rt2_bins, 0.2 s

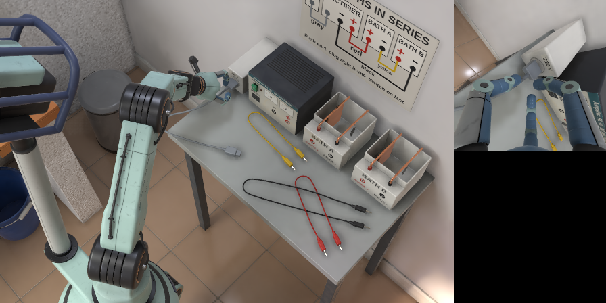R 593 290 919, 68 3 -73, 39 -86 33, 29, tips 0 -26 145, 12 7 140, -23 16 146. Base. Camera -132 -551 2391, 33 39 -86, 71 -70 -4

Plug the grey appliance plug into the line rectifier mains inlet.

0 110 117 132 127 125 102 185 128 127 128 132 130 129 127 127 128 128 128 128
